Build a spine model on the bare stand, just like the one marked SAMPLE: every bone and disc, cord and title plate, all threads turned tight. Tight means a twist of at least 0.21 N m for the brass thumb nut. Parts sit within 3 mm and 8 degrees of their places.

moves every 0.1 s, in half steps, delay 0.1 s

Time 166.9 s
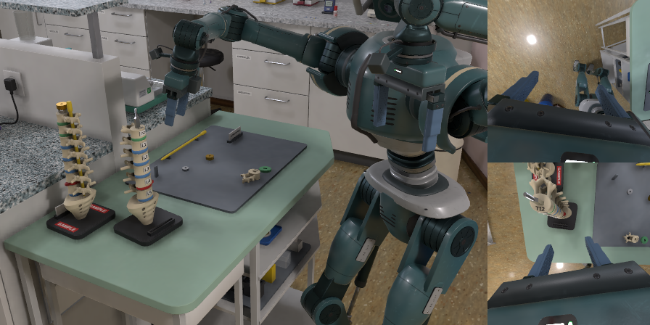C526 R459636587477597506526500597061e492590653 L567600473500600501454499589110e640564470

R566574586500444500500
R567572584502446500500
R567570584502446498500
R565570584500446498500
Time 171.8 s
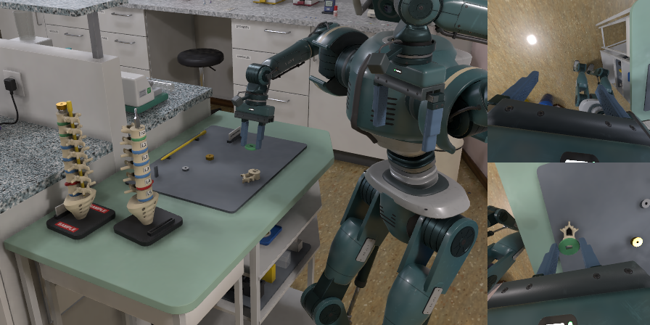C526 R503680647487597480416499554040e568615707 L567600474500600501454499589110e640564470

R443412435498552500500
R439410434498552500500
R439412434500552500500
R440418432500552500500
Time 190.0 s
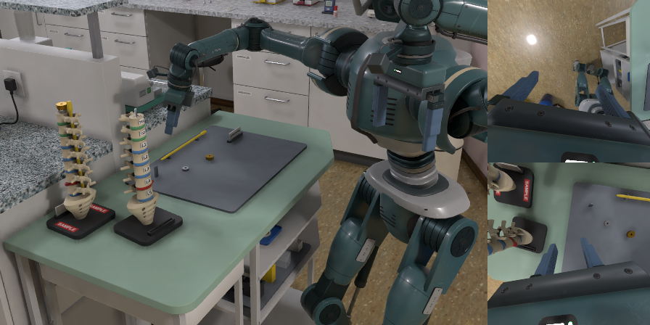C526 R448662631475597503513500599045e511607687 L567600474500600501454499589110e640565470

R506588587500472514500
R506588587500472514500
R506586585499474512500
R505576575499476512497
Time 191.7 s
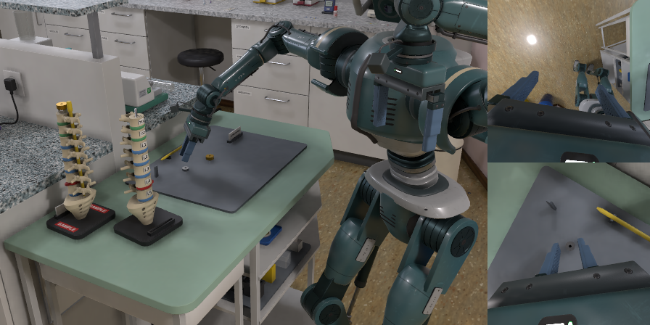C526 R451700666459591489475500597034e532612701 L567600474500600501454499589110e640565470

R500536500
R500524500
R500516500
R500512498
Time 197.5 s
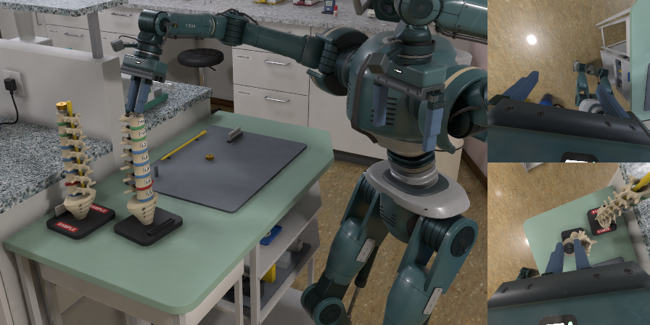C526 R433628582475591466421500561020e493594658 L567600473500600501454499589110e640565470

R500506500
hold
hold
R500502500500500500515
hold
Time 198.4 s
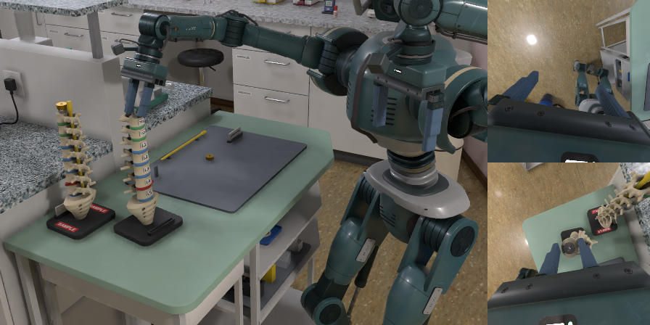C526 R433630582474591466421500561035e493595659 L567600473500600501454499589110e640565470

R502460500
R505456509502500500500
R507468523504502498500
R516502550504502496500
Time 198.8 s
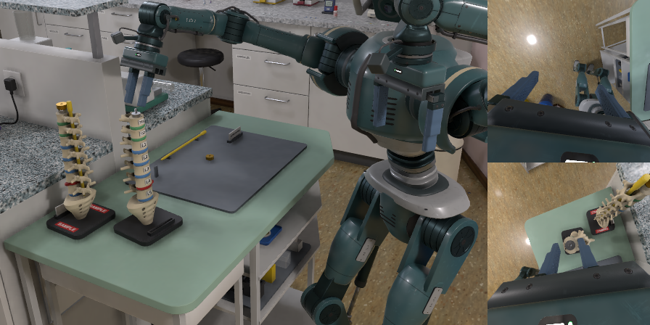C526 R434622583474591467421500561035e493593658 L567600473500600501454499589110e640565470

R527542576507502495503
R533568593509502493500
R535576597509502491500
R535576595509502491500
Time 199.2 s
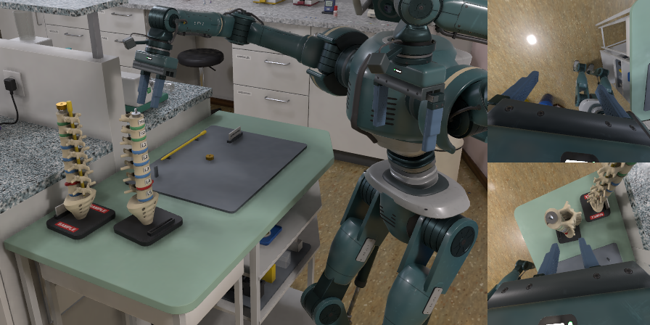C526 R440631599477593472422500562038e498597669 L567600474500600501454499589110e640565470

R535576595509502491500
R535576597509502491500
R537578597511502491503
R535576595511504493500
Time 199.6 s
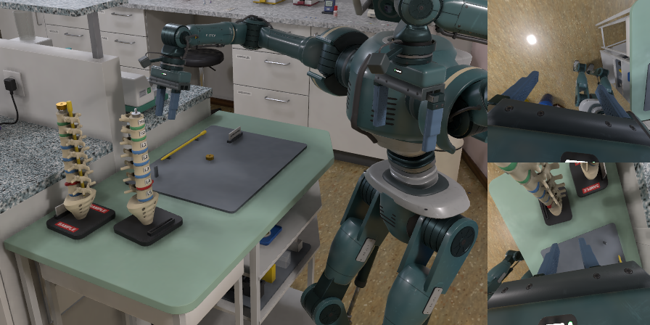C526 R447648620483596479423500563038e508604684 L567600474500600501454499589110e640565470

R535576595509504493505
R535576595509502491500
R537576597509502491506
R535576597509502491500
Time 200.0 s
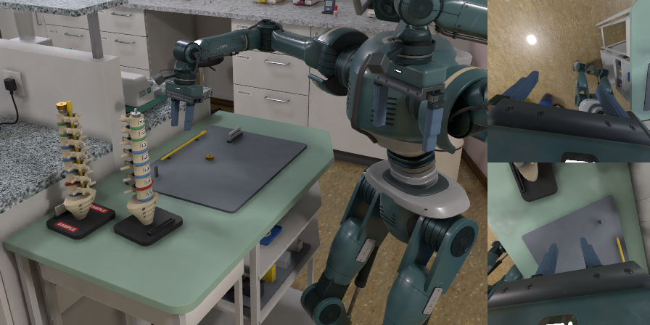C526 R455664641488598486424500565044e520609694 L567600474500600501454499589110e640565470

R535576595509502491500
R535576597509504493500e546510522
R535574597509504493500e544512519
R535572593509502491500e535510514 Le500502500
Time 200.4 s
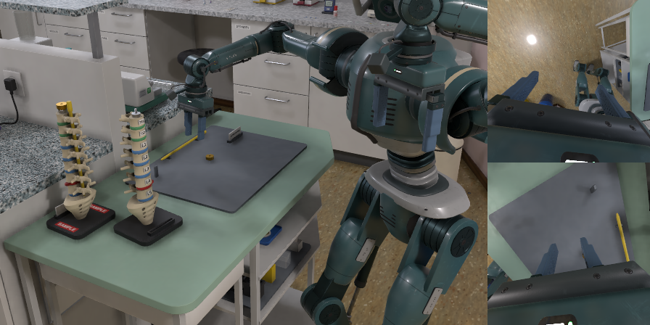C526 R462680662493600493426500567044e530612700 L567600473500600501454499589110e640565470

R534570589509502491503
R527558576507502495500
R523548561507502495500
R515532540
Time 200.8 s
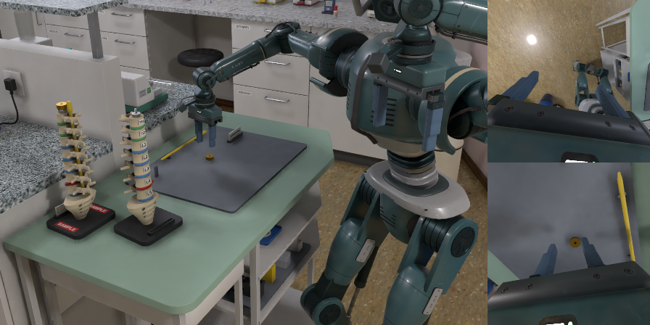C526 R469694680499600498426500568047e537613703 L567600474500600501454499589110e640565470

R507518523
R505508513
R502502504
hold
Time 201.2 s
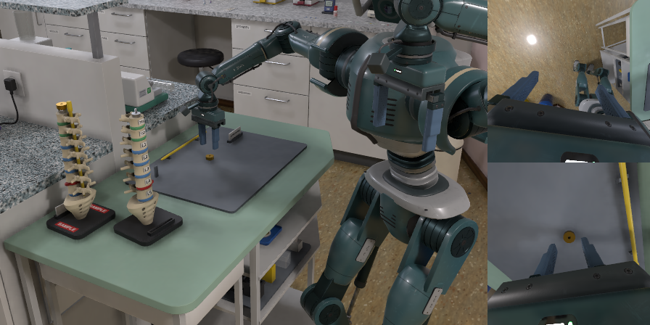C526 R471698684500600499427500568047e538613703 L567600473500600501454499589110e640565470

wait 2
R500512500500500500497
R500526500500500500493
R498536502
R500540502
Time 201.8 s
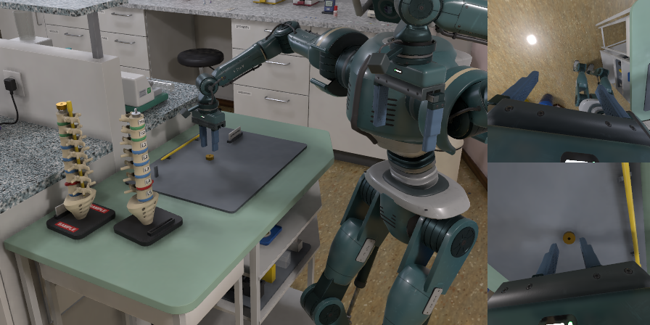C526 R471700684500600500427500568040e536613703 L567600473500600501454499589110e640565470

R500534500
R500524500
R500516500
R500512500
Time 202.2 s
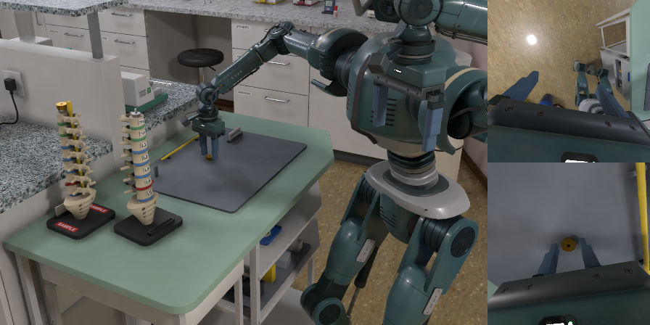C526 R470707685500600500427500568040e533613701 L567600473500600501454499589110e640565470

hold
hold
R500500500500500500483
hold
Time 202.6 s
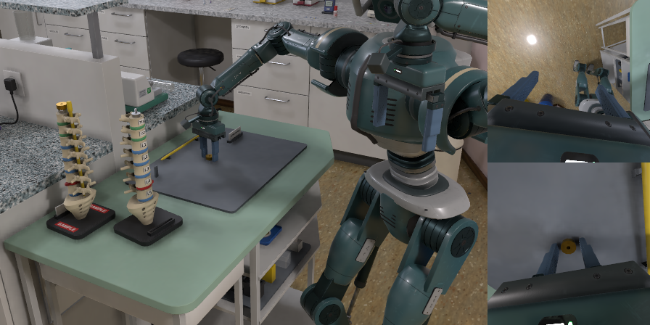C526 R471709685500600500427500568040e532613701 L567600473500600501454499589110e640565470

hold
hold
hold
hold
R500480500500500500496
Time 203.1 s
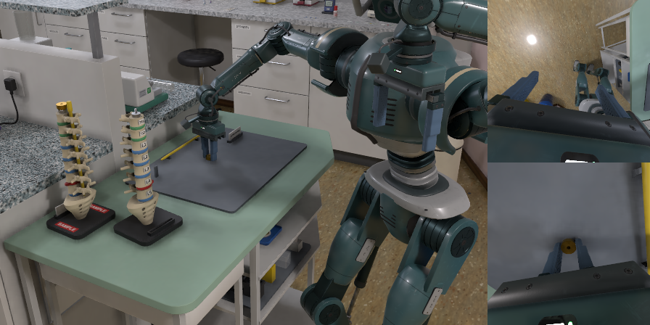C526 R471709685500600500427500568026e532613701 L567600473500600501454499589110e640565470

R496460496500496500500
R490438483500486500500
R480426467502472500500
R468416450502456500500
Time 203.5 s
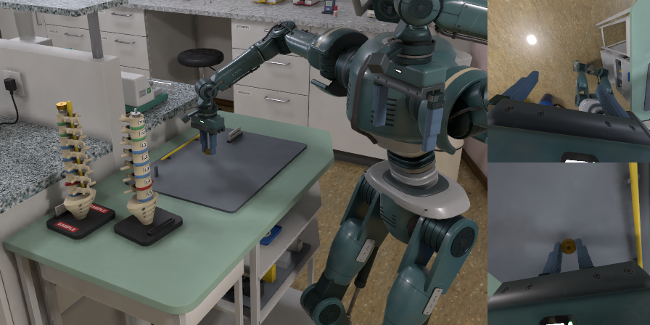C526 R470701683499600499424500564026e535612702 L567600474500600501454499589110e640565470

R457410435500442498500
R454406428500436498500
R454406428500438500500
R454406426500436500500
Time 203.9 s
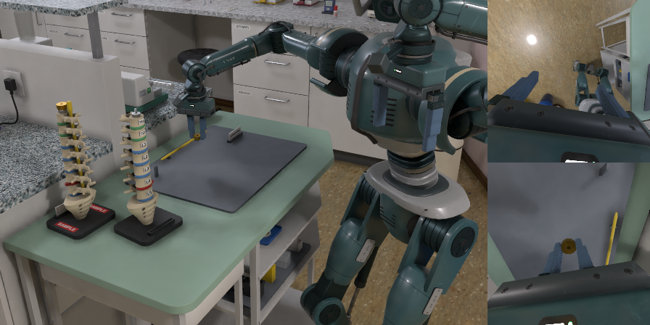C526 R461682670500600500405500530026e529612700 L567600473500600501454499589110e640565470

R452406426500436500500e440484463
R452406426500436500500e437474456 Le500496500
R454406428500436500500e439470453
R454406428502436502500e436468444
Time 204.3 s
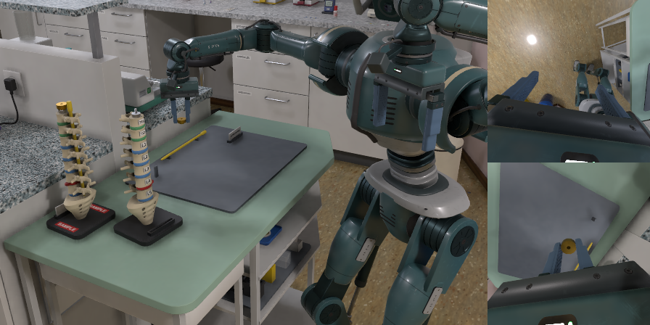C526 R451662654500600500401500483026e517608692 L567600474500600501454499589110e640564470

R455410424502438500500e441466439
R455416418500436500500e442462431
R460426411500436500500e445460423
R463438401500436502500
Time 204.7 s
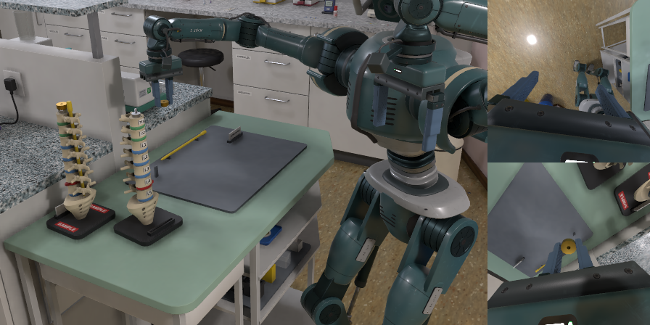C526 R442643638500600500420500440026e504601679 L567600474500600501454499589110e640564470

R466448393500436502500
R467458387500436500500
R469464384500436500500
R472466382500438502500
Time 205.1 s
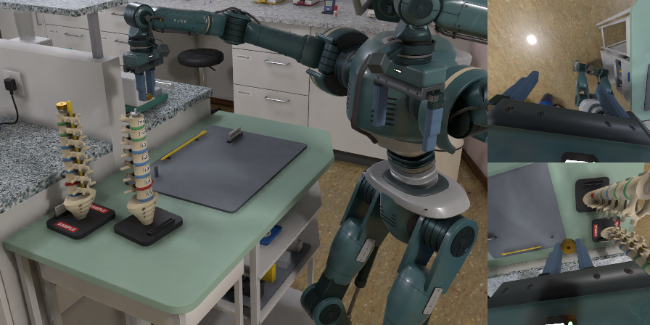C526 R434631615501600500456500410026e493594659 L567600474500600501454499589110e640564470

R473466386500440502500
R477474405500450502500
R481480423500460502500
R486486450500472502500
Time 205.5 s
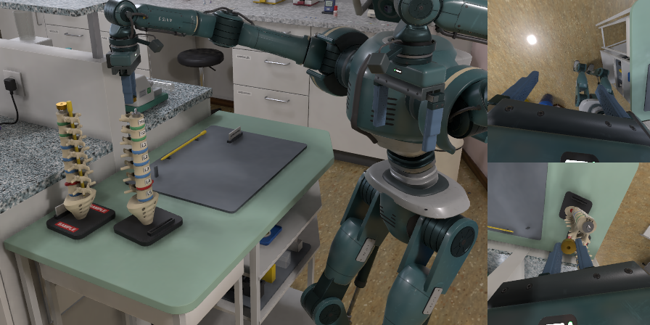C526 R429624591501600500498500400026e489589633 L567600473500600501454499589110e640564470

R492490469500482502500
hold
R498498498502498500500
hold
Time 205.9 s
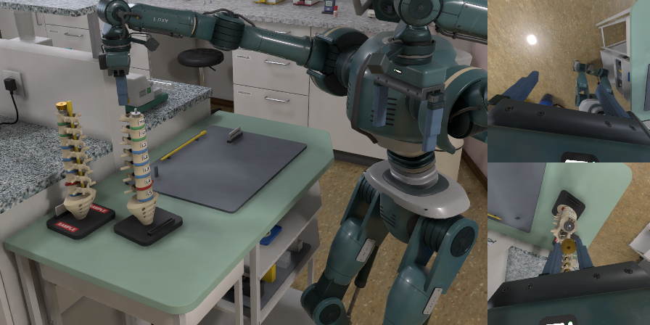C526 R427622584500600500513500401026e490588621 L567600473500600501454499589110e640565470

R502500498500500500500
hold
R500500502
hold
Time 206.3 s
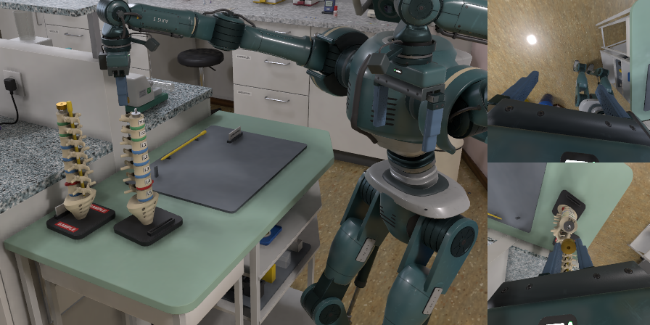C526 R427622584500600500513500401026e490588621 L567600473500600501454499589110e640565470

hold
hold
hold
R516502498
R531504494
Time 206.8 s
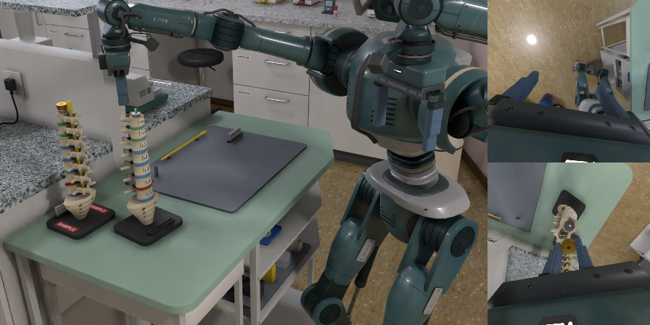C526 R427622584500600500513500401026e490588621 L567600474500600501454499589110e640565470

R533504496
R527504497498500498500
R516508498
R506512499
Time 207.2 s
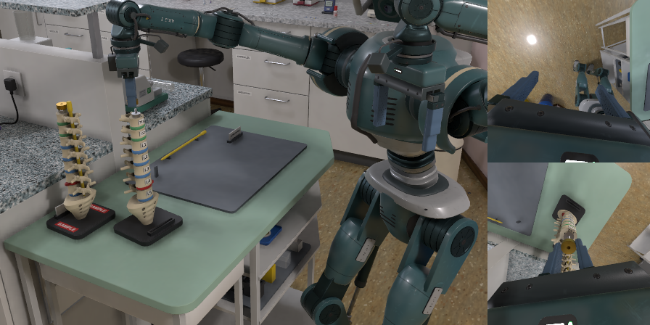C526 R433623583500600500513500401026e489588630 L567600474500600501454499589110e640565470

R500514500
R500512500
R500506500
R500502500
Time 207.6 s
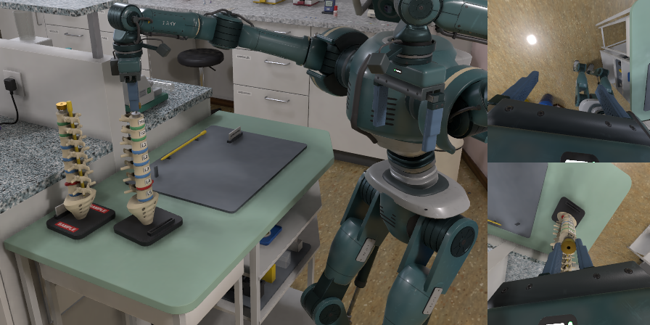C526 R434626583501600500513499401026e489590631 L567600473500600501454499589110e640565470

hold
hold
R500502500
R500504500
R500506500
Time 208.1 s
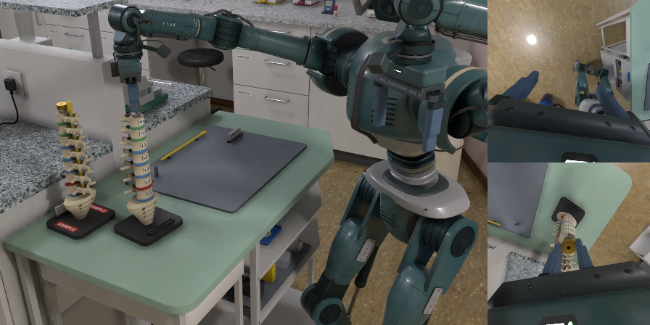C526 R434627583501600500513499401026e488590632 L567600473500600501454499589110e640565470

R500504500502508502500
R500502500502546500500
R500500500500588500500
R500500500498608500500
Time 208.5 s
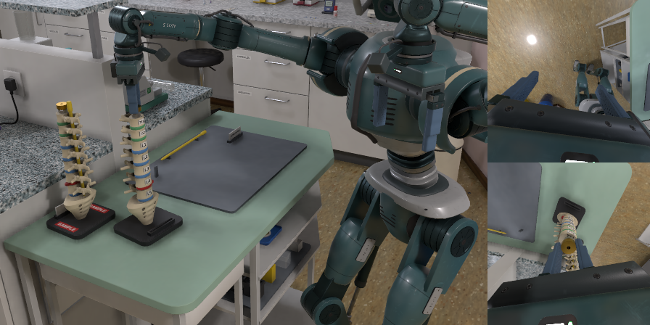C526 R434627583500600500490500400026e488590632 L567600474500600501454499589110e640565470

R500500500498612500500
R500500500498614500500e502492502
R500500500500614500500
R500500500500612500500
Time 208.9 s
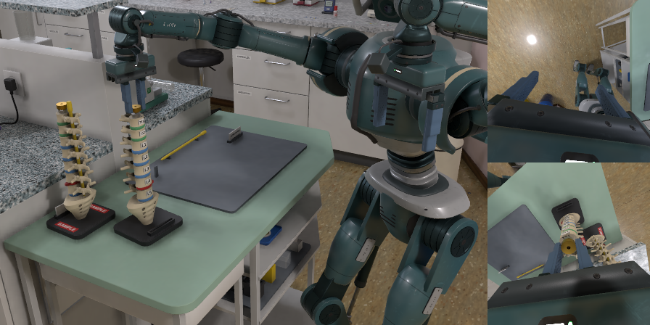C526 R434627583500600500420500440026e489590632 L567600474500600501454499589110e640565470

R502500500500612500500
R502500500498612500500
R502500498498612500500
R500500498500612500500
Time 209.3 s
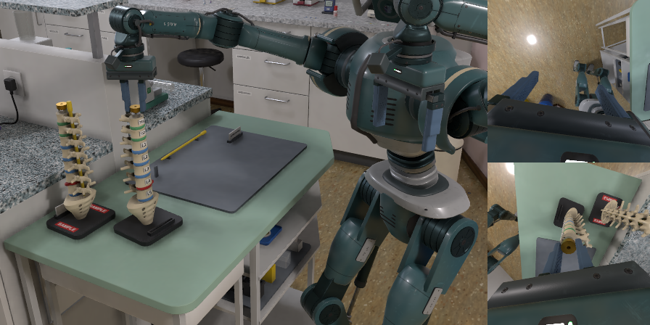C526 R434627583500600500402500518026e489589633 L567600473500600501454499589110e640565470

R502500498500612498500
R500500498498614500500
R500500498498612500500e502490502
R500500498498612500500
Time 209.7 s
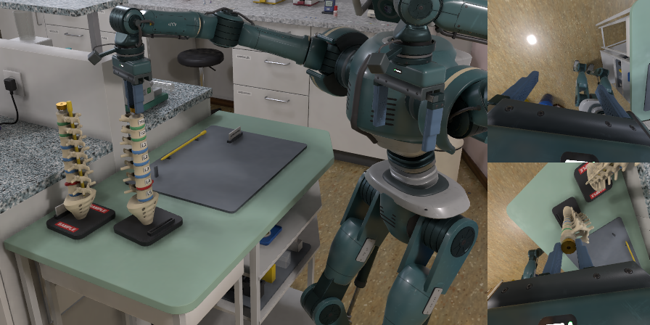C526 R434627583500600500447500585026e489589633 L567600474500600501454499589110e640565470

R500500498500612498500
R500500498500612498500
R500500498498614500500
R500500498500612500500
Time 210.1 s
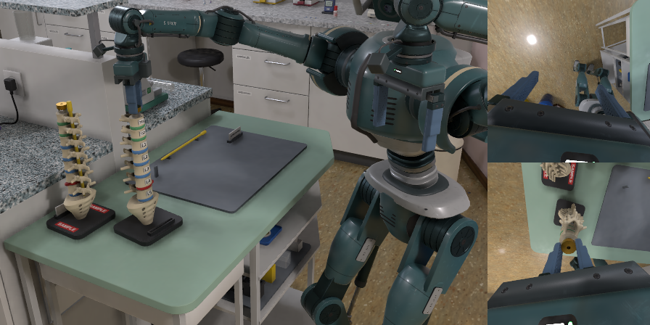C526 R434627583500600500527500596026e489587632 L567600474500600501454499589110e640564470

R500500498500614500500
R498500500500614500500
R498500500498612500500
R498500500498612500500
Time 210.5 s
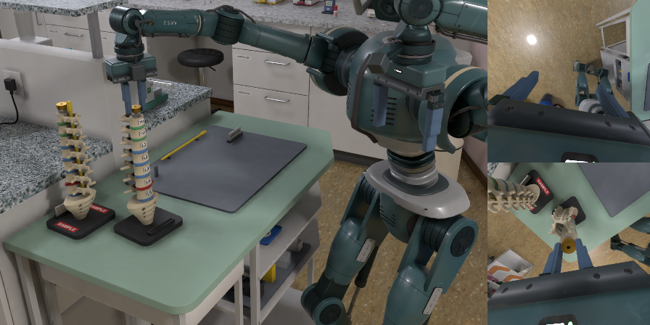C526 R434627582500600500589500545026e489586632 L567600473500600501454499589110e640564470

R498500500500614500500
R500500500500612500500e502488496
R500500500500606500500
R500500500500568500500
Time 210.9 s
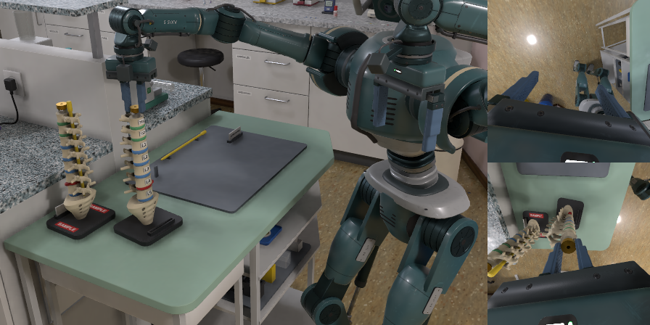C526 R434627582500600500593500464026e490585632 L567600473500600501454499589110e640564470

hold
R502500500500504500500
hold
hold
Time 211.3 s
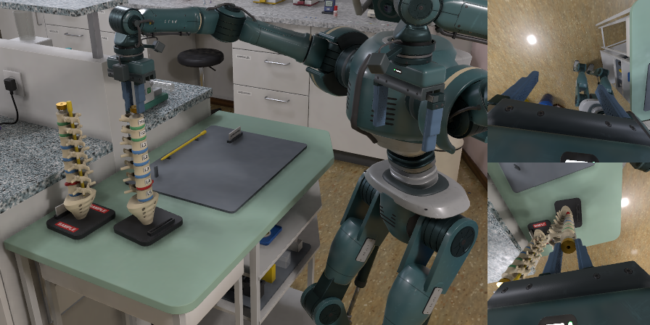C526 R434627582499600500584501446026e490585632 L567600473500600501454499589110e640564470

R502500500500500498510
R502500500500500498508
hold
hold
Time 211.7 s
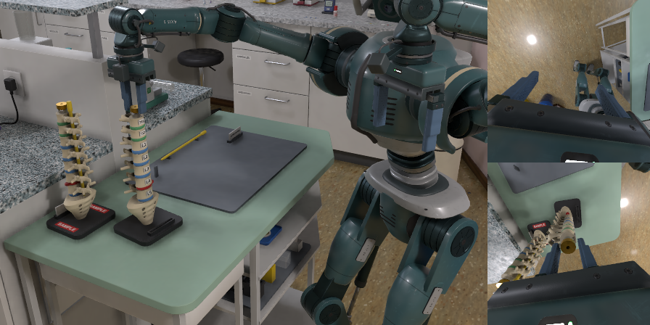C526 R434627582500600500584500446033e490585632 L567600473500600501454499589110e640564470

R498502500500492500500
R498500500500454500500
R500500500500412500500
R500500500500392502500
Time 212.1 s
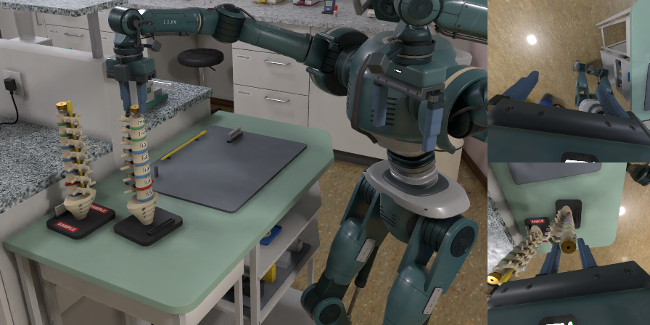C526 R434627582500600500594500467034e490585631 L567600473500600501454499589110e640564470

R500500500500388502500
R500500500500386500500
R500500500502386500500
R500500500502386500500
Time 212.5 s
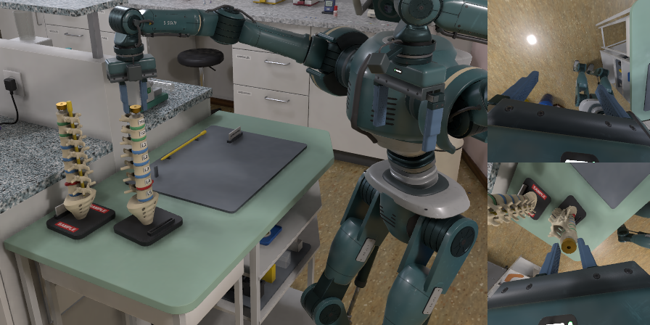C526 R434627582500600500588500547034e490586632 L567600474500600501454499589110e640564470

R500500500500386500500
R500500502500386500500
R500502502500388502500
R500500500500386502500
